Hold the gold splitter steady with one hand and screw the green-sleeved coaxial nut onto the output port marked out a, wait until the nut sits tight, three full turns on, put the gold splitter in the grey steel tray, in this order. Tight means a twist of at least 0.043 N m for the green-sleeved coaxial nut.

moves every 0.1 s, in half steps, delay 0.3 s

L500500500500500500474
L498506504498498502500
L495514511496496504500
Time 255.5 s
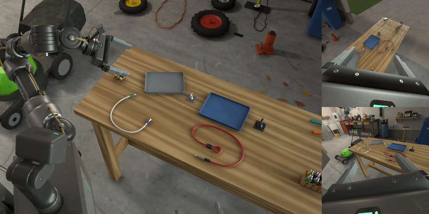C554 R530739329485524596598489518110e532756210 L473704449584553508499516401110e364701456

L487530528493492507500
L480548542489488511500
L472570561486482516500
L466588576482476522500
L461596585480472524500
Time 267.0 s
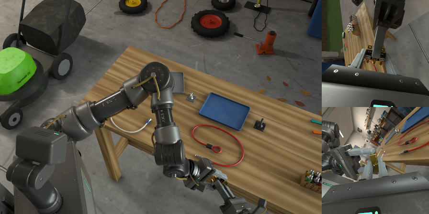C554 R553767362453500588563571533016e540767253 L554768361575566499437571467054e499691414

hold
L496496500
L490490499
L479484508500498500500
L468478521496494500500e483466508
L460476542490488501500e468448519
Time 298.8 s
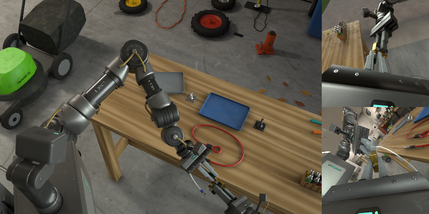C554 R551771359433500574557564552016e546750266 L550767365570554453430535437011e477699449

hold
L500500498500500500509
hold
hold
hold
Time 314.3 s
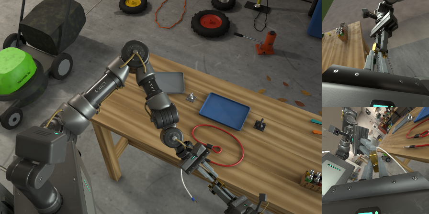C554 R551771360432501574557564552016e547750266 L550767365571553454431538438011e478699449

hold
hold
hold
hold
hold
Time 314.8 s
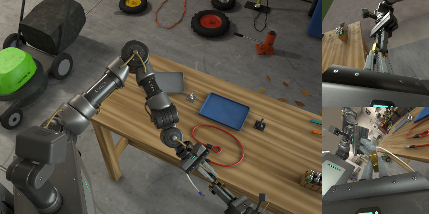C554 R551771360432501574557564552016e547750266 L550767365571553454431538438011e478699449

hold
hold
hold
hold
hold
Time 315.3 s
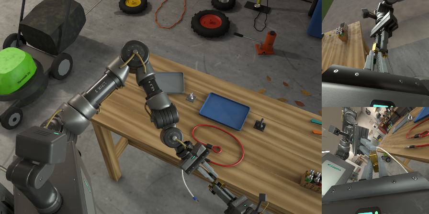C554 R551771360432500574557564552016e547750266 L550767365571553454431538438011e478699449

hold
hold
hold
hold
hold
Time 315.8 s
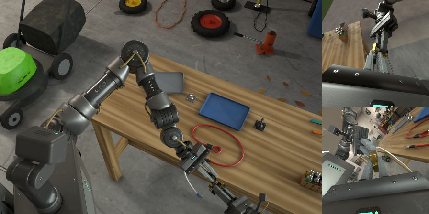C554 R551771360432500574557564552016e547750266 L550767365571553454431538438011e478699449

hold
hold
hold
hold
hold
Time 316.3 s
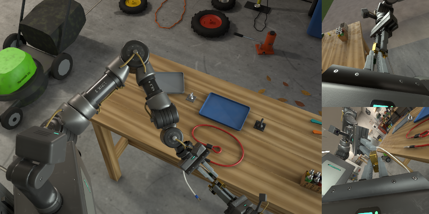C554 R551771360432500574557564552016e547750266 L550767365571553454431538438011e478699449

hold
hold
hold
L502502498500500500515
L502502498500500500511
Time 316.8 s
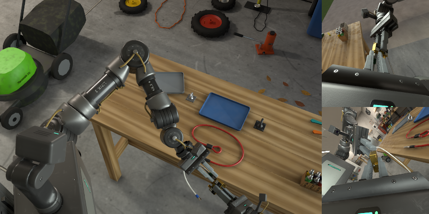C554 R551771360432500574557564552016e547750266 L550767365571553454431538438011e478699449

hold
hold
L500498498
L496494498
L492488501
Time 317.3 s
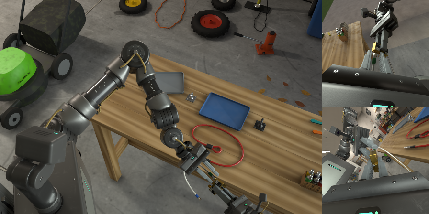C554 R551771360432500574557564552016e547750266 L550767365571553454431538438022e478699449

L482476502504500500500
L474466501512498499518
R500496504498508502500 L471462493528496499500e506402445
R503490506497516506500 L474466487546494497540e525368391
R507486505495524509500 L484478482562494496540e539352331
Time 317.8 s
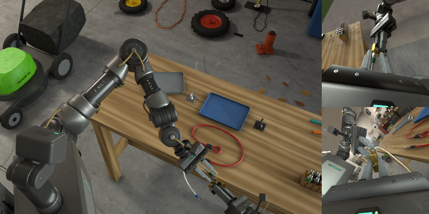C554 R551771360432500574556564552016e546750266 L548764365571554455431539439022e477697449

R511482505495530509500 L494490481570492495528
R511484505497528506500e470572463 L503498486562492496500
R509488505497524506500 L505502493544492497500
R505492508498514504500 L504504502524494500500
hold
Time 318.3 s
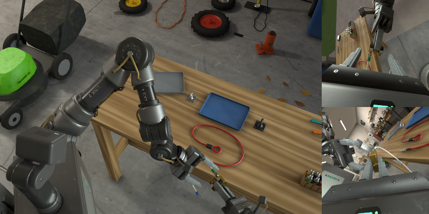C554 R552769361446500584561569539016e543761259 L544759362575565485435565459077e483669420

hold
R498500500
hold
hold
L500500500
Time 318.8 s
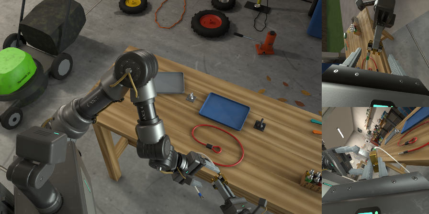C554 R553767362453500588563571533016e540768255 L544759362575566497437570467077e486662399

L500502502500500500495
L508506501
L516512498e519524512
L528522499502500498500e531544523
L538530500
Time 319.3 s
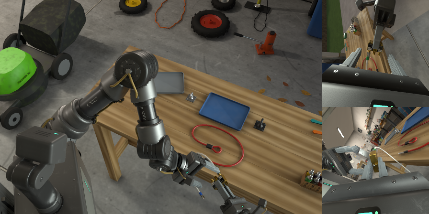C554 R553767362453500588563571533016e540768255 L544760362575566497437570467076e486662399

L540532500
L534526498
L522518498
L512512499
hold
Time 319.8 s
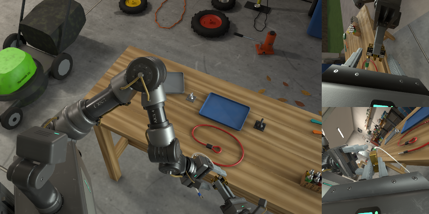C554 R553767362453500588562571533016e540768255 L553766361576565498438571468072e493672403

L502502500
hold
L500500500500500500460
L498500500500500500460
L498500500500500500460
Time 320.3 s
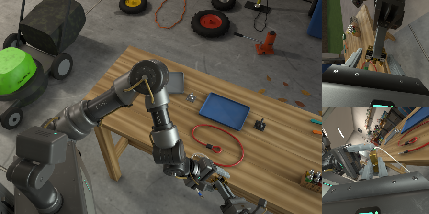C554 R553767362453500588562571533016e540768255 L555768361576565498438571468072e494674403

L500500500500500500460
L500498500500500500460
L500498500500500500490
L500498500500500500490
L500498500500500500490
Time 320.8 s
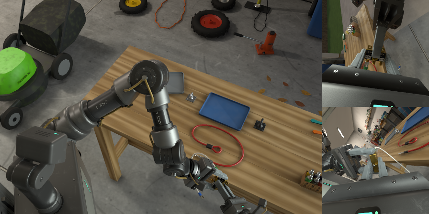C554 R553767362453500588563571533016e540768255 L555768361576565497437571468054e494674403

hold
hold
hold
hold
R498500500500500500520
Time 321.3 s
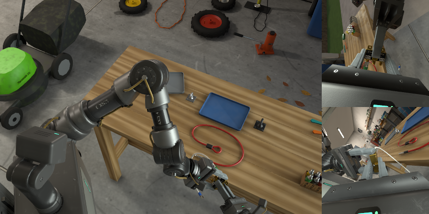C554 R553767362453500588562571533016e540768255 L555768361575566497437571468054e494674403

hold
hold
R500500500
hold
hold
R502498498 L498498504
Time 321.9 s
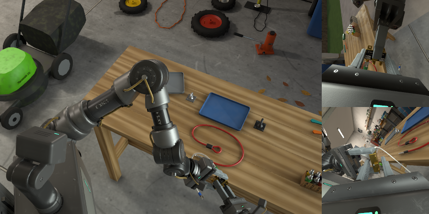C554 R553767362453500588562571533036e539769255 L555768361576565497437571468054e494674403

R505498491 L493496513
R510500481 L487490526
R517500466 L478484540498500500500e480504562
R525500451 L472470559496496500500e467500586
R532500440 L468456580492492501500e442486601
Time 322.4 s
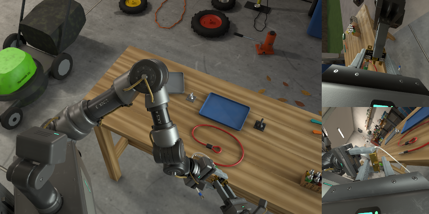C554 R554767361453500588562571533036e540768255 L555768362576565497437571468054e494674405

R532500438 L466440596488486501500e416472605
R530498441 L465426606482480504500e395468611
R523498453 L465416612476476504500e379470609
R515500468 L466412616474474505500
R508500483 L466414614476474504500
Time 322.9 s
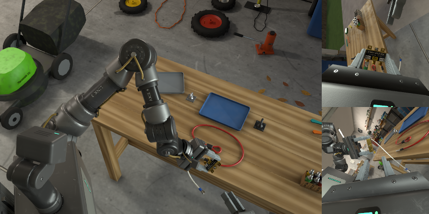C554 R560767350453500588562571533036e541764248 L548759378575566498439569461054e482672425

L469416610478476504500
L471422610476472504500e391522570
L470434614471466507500
L465450624465454510500
L463466632459444510500e429542548
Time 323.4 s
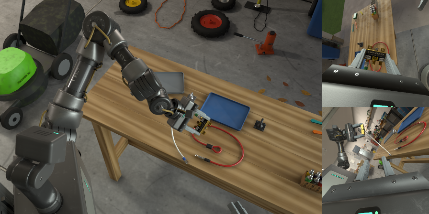C554 R564767342453500588562571533036e542761244 L539738406573568500447556436054e451668449

L460484637455436511500
L460496641451430511500
L460502639453426511500
L461504633457428509500
L463514625463432508500
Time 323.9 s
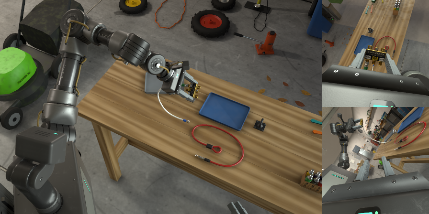C554 R564767342453500588562571533036e542761244 L530727437567574505476527407054e430678463

L464532620469434509500e489518509
L467558612477442512500e499518508
L471586604485452514500e507528511
L473608593491460515500e513536513
L476614581497466514500e517536512
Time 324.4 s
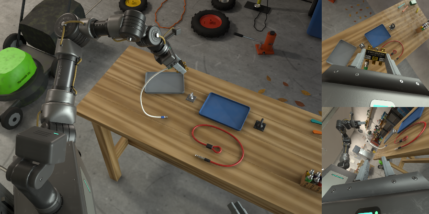C554 R564767342453500588562571533036e542761244 L520731471555583513538490408054e423686468

L476616577499468514500
L474620577502468516500e528550513
L474624579502468516500e531562513
L474626581503468514500e537562510
L478622577503472512500e537564508
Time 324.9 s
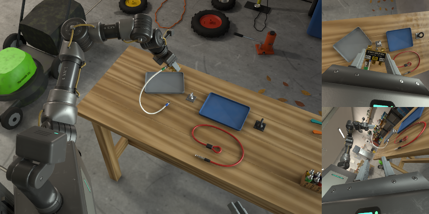C554 R564767342453500588562571533036e542761244 L513758493539590522566490425054e427696471

L479616567503478510500
L483602552503484506500
L490582537
L495560525502496502500
L498542516e510532501
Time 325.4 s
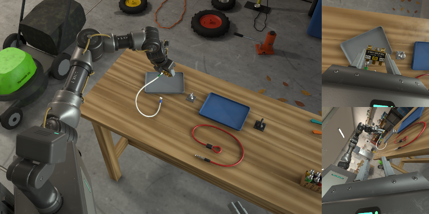C554 R564767342453500588562571533036e542761244 L507788511523593530582499443054e435711473

L499524508e504524502
Le498510500
hold
hold
hold
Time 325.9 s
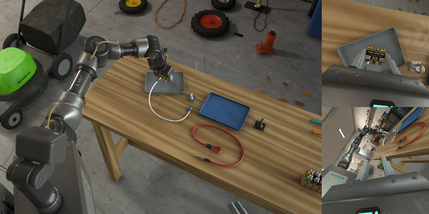C554 R564767342453500588562571533036e542761244 L506799516521593531584500445054e437717473

L500500500
L500502500
L500506500
L500508498
L500510498
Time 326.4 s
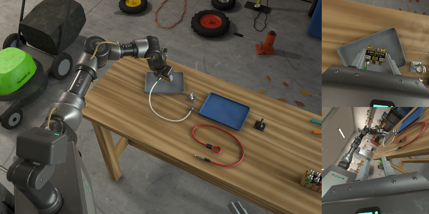C554 R564767342453500588562571533036e542761244 L506800516521593532584500445054e437717473

L500512500
L498512500
L498512500
L498512500
L500512500
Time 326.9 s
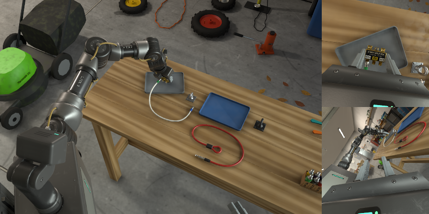C554 R564767342453500588562571533036e542761244 L506802516521593532584500445054e438718473

L500510498
L500510498
L498510500
L500510500
L500510500
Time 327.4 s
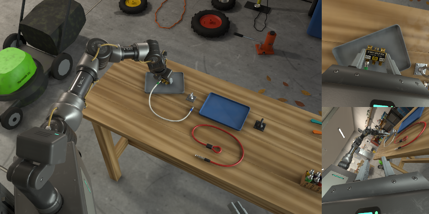C554 R564767342453500588562571533036e542761244 L506805516521593532584500445054e438719473

L500500500
hold
hold
hold
hold
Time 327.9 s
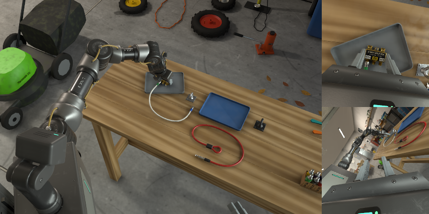C554 R564767342453500588562571533036e542761244 L505807516520593532584500445054e438720473

L500500500
L500500500500500500518
hold
hold
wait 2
L500494498
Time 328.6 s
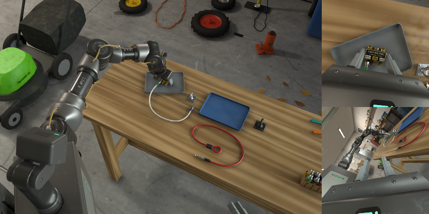C554 R564767342453500588562571533036e542761244 L506807516520593531584500445072e438720473

L498486496
L495470490
L491454487
L486432479
L483414474
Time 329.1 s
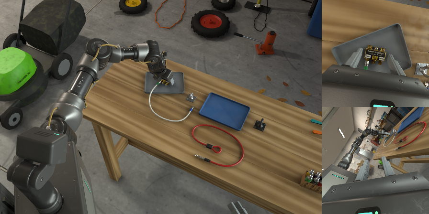C554 R564767342453500588562571533036e542761244 L505805516521593532584500445072e438720473

L483404472
L483404472500500500500
L486422477
L488446485
L493470493
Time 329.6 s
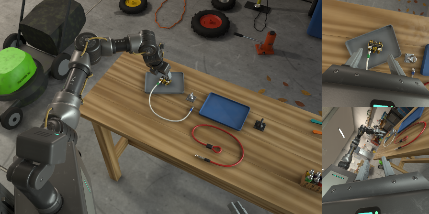C554 R564767342453500588562571533036e542761244 L501784510521592532583500445072e429712474

L498488496
hold
hold
hold
L500500500
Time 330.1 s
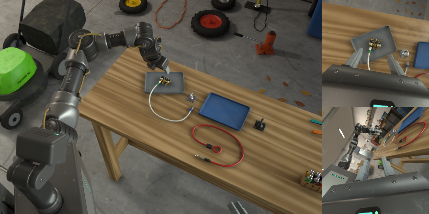C554 R564767342453500588562571533036e542761244 L500776507521593532583500445072e427709474

hold
hold
hold
hold
hold
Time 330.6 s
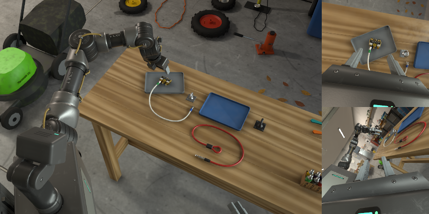C554 R564767342453500588562571533036e542761244 L500776508521593532583500445072e427709474

hold
hold
hold
hold
hold
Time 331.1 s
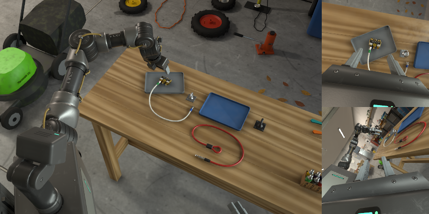C554 R564767342453500588562571533036e542761244 L500776508521593532583500445072e427709474

hold
hold
hold
hold
hold
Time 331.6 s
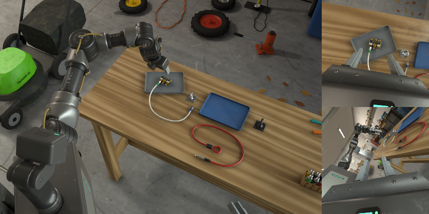C554 R564767342453500588562571533036e542761244 L500776508521593532583500445072e427709474

done
